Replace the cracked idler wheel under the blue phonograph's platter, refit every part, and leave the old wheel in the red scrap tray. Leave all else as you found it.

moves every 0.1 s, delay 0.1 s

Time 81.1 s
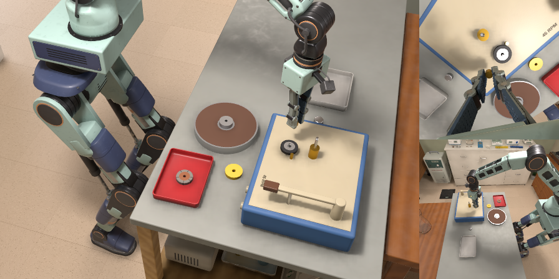C548 R556723465500600500426500433014e490615510

R492515475
R496518488
R499512497
hold
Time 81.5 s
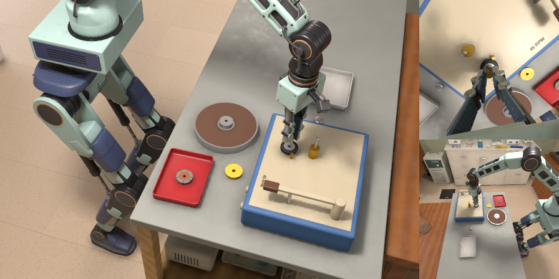C548 R553727456500600501426500433014e490618504

R500500500
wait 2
R500501499
R500503499
R500504499
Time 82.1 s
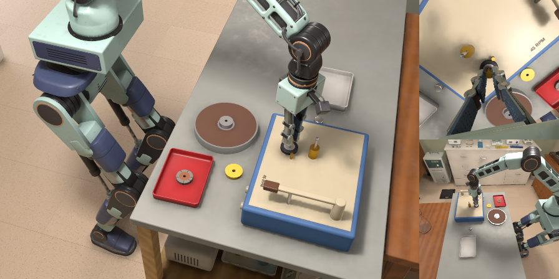C548 R553729456500600500426500433014e490619504

R501504500
R501505500
R500505500
R500505500
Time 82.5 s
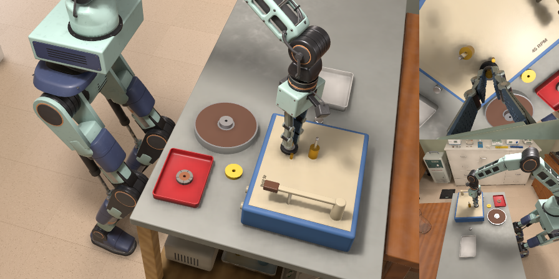C548 R553731456500600500426500433014e491620503

R500506500
hold
hold
R499506501
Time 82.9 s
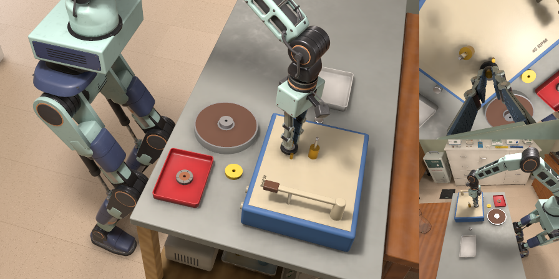C548 R553731456500600500426500433014e491620503

hold
R499504500
hold
hold
hold
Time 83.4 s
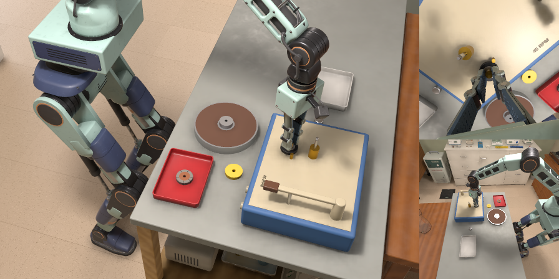C548 R553732456500600500426500433014e491620503

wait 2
R499504500
R499506500
R499508500
R499508500
R499508500
hold
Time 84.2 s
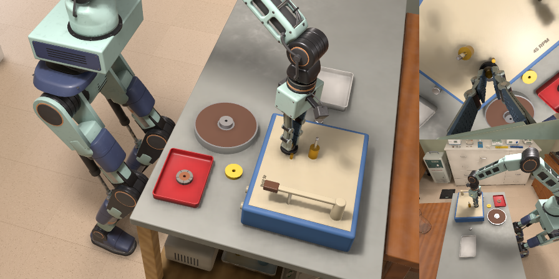C548 R553732456500600500426500433014e491620503

hold
R499504500500500501510
R499501500
R500498500500500500500
R500497500
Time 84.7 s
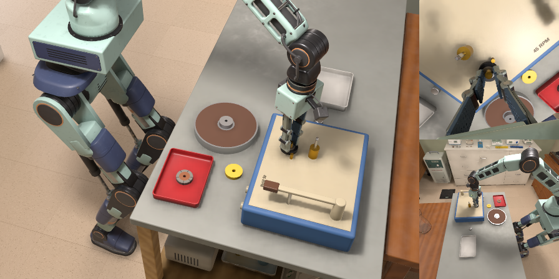C548 R553733456499600500426500433025e491620503

R500493500
R500489500500500500476
R500491500
hold
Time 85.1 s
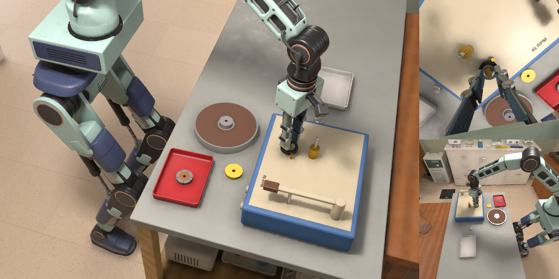C548 R553730456500600500426500433024e490619504

hold
hold
R500500500
hold
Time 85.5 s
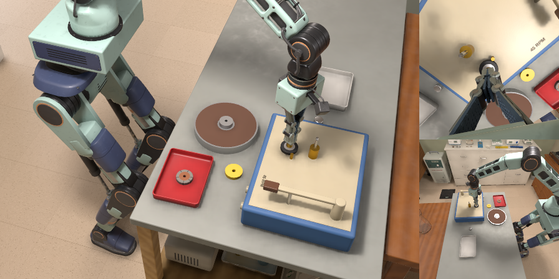C548 R553729456500600500426500433000e490619504

R500502500
R500505500
R500507500
R500508500
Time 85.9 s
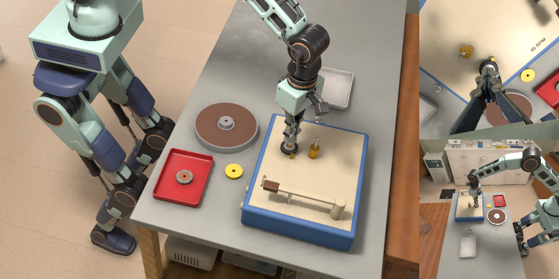C548 R553730456500600500426500433000e491619504

R500512500
R500515500
R500516499
R500516499
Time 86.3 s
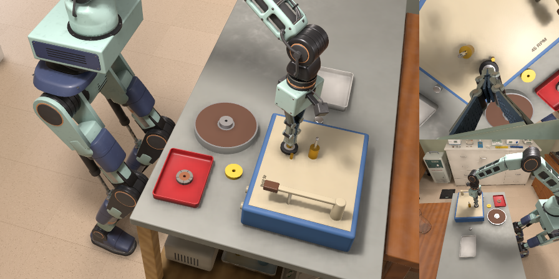C548 R553730456500600500426500433000e491619504

hold
hold
R500509500
R500500500500500501540
R500489500500498501540
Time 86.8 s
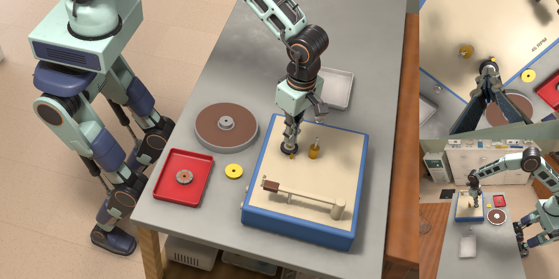C548 R553730456500600500426500433000e491620504

R498479502500495500540
R488477511500494500539
R476483521500494500500
R469494529500494500500
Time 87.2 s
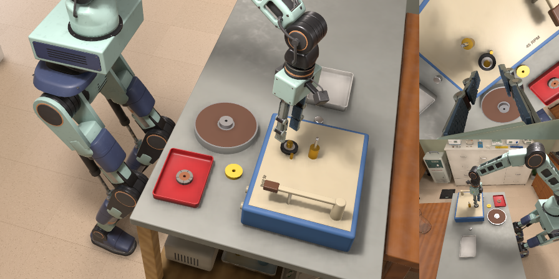C548 R549723459500600500431500428051e487614506

R465504532500494500500
R464513533500494500500
R464516533501494501500
R464519533501494501500
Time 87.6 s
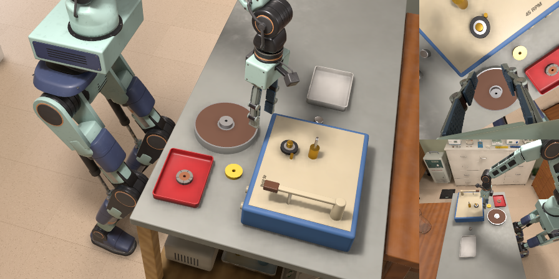C548 R534725474501600499438500422054e477601513

R465522531500494501500
R468524529500494501500
R472526526501494501500
R480525518
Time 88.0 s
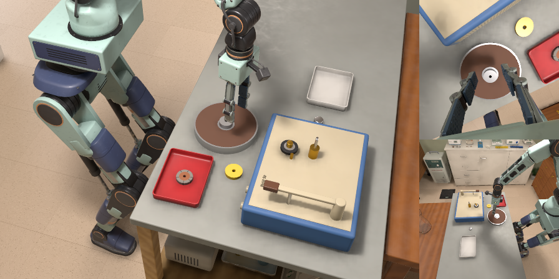C548 R519735487500600499446500416054e472596517

R489522509
R496513504500500500500
hold
R500500500
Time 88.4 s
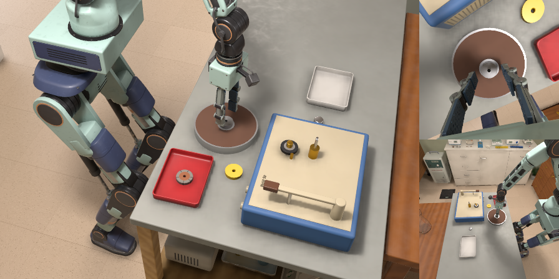C548 R515742491500600500447500415054e474598517

hold
R500501500
hold
R500504500
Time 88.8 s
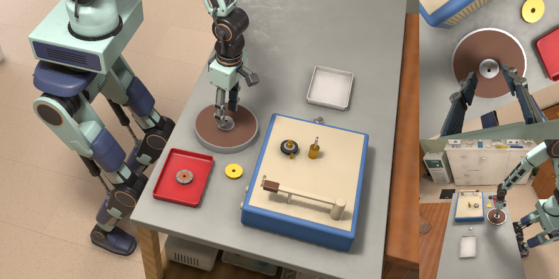C548 R515742491500600500447500415054e474598517

R500511500
R500515500
R500514500
R500510500
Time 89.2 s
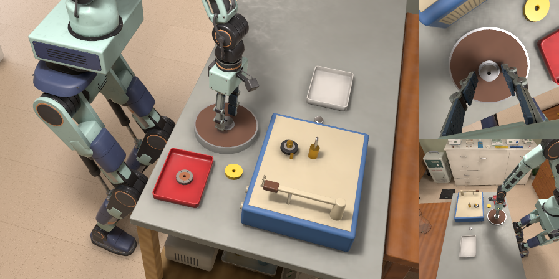C548 R515747491500600500447500415054e477600515

hold
hold
R500500500500500500474
hold
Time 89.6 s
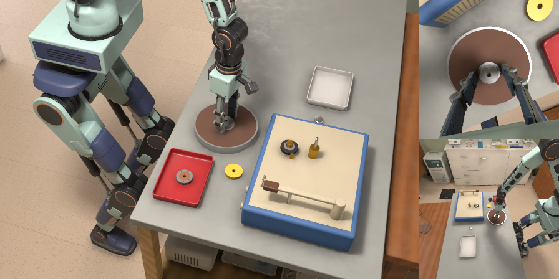C548 R515749491500600500447500415054e478602514

hold
hold
hold
hold
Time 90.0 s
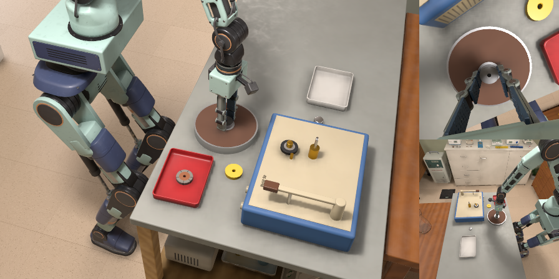C548 R515749491500600500447500415036e479602514

hold
hold
R500488500
R500475500
R501460500
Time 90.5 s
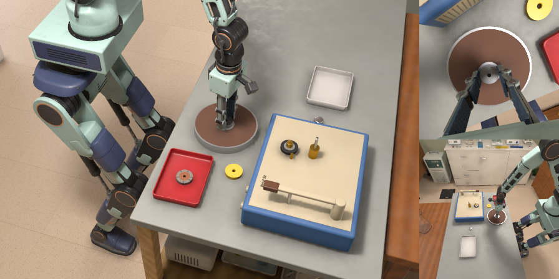C548 R515749491500600500447500415036e478601515

R503451498
R513450491
R523456483
R531465477
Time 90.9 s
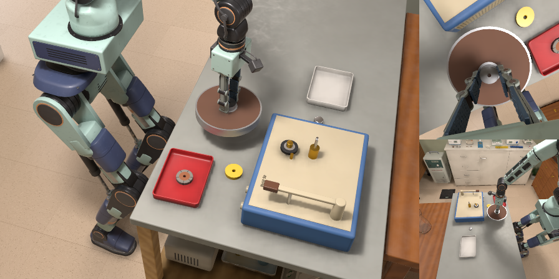C548 R517728490500600500447500415036e467592520

R535471473
R537475472
R538476471
R539479471
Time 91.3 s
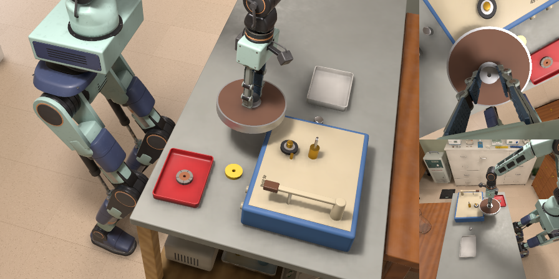C548 R532715478499600500447500415036e471595517

R540481471
R540483471
R541485470
R542490469
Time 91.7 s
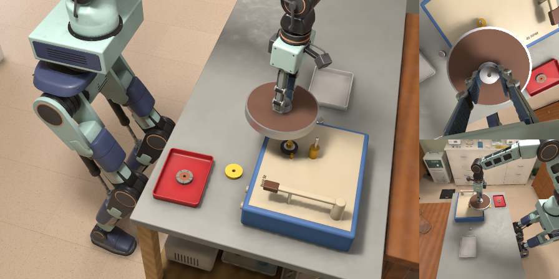C548 R549707465499600501447500415036e481605510

R541497470
R531511477
R520522486
R510524493
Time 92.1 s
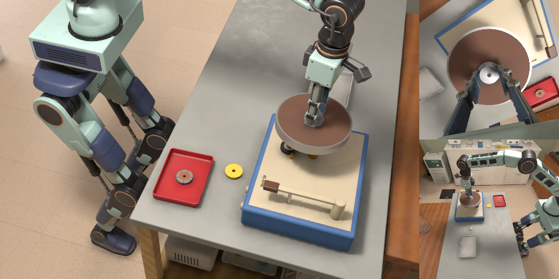C548 R565708453499600501447500415036e493625501

R504520498
R501510500
R500502500
hold
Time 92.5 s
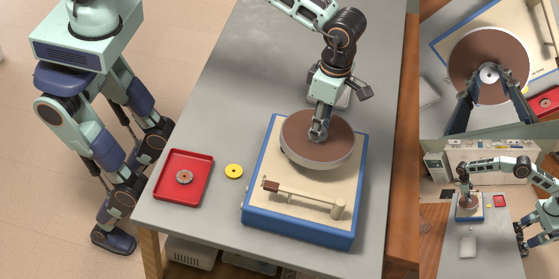C548 R568717451500600500447500415036e496630500

hold
hold
R499499500
R499501500
R499502500
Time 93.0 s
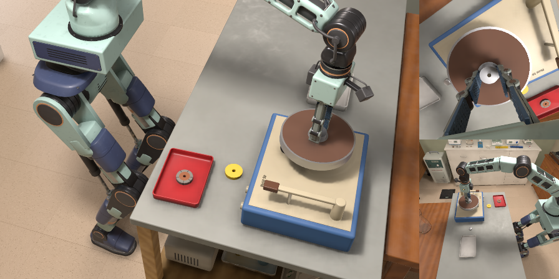C548 R567717451500600500447500415036e496630499

R500503500
R500503500
R500503500
R500503500
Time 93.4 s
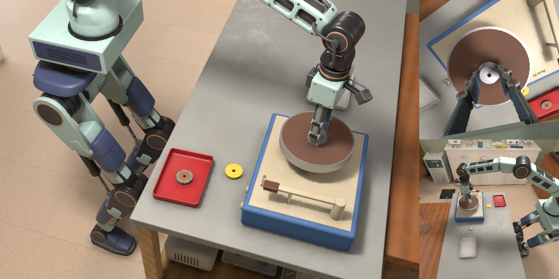C548 R567719451500600500447500415036e496631499

R500504500
R500504500
R499503500
R499503500
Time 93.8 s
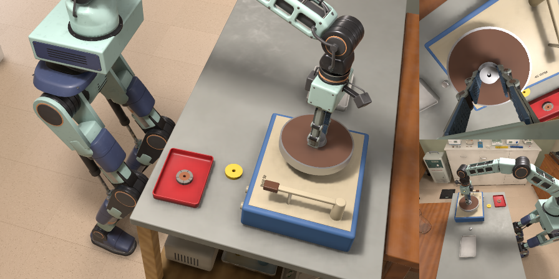C548 R568722451500600500447500415036e496632499

R500503500
R500504500
R500503500
R499503500
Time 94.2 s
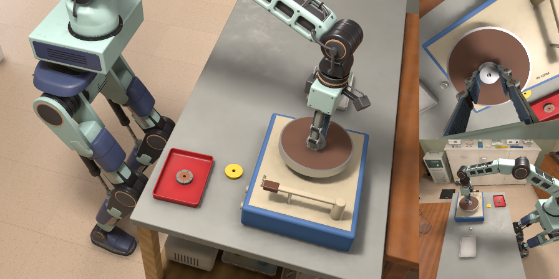C548 R568724451500600500447500415036e496632499

R499504500
R499504500
R500504500
R500503500
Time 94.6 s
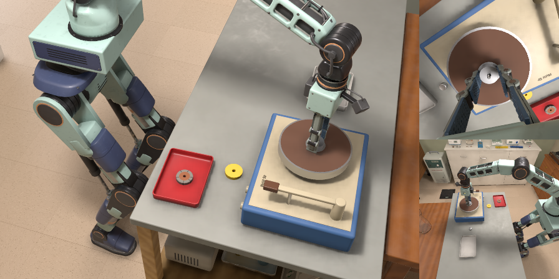C548 R567726451500600500447500415036e497633499

R500503500
hold
hold
R499501500500499500516
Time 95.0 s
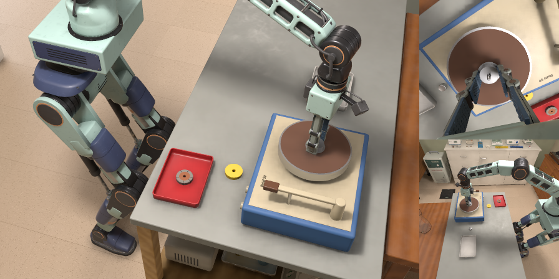C548 R568727451500600500447500415036e497634499

R499500500
hold
R501497501
R500488501
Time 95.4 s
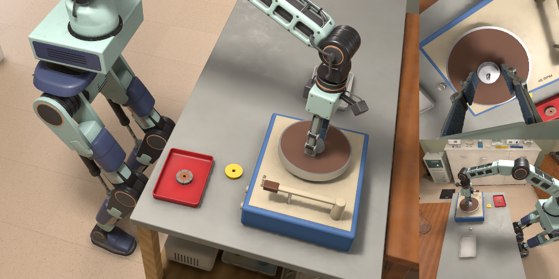C548 R567727451500600500448500415052e497633499

R499477500500500500510
R491471500
R482471500
R467484501
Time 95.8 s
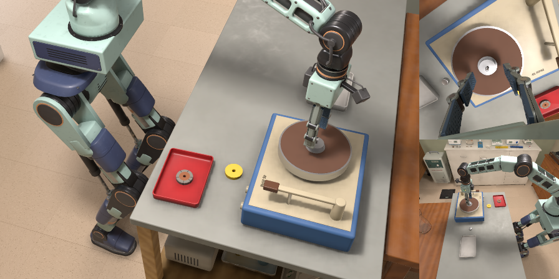C548 R566719451500600500448500415062e495629500

R455500501
R450512501
R451518501
R452523502500501501500
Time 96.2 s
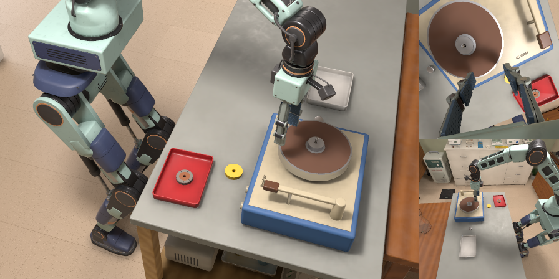C548 R546718452501600500448500415062e484613502

R453526502
R457530502
R461534501
R472539501
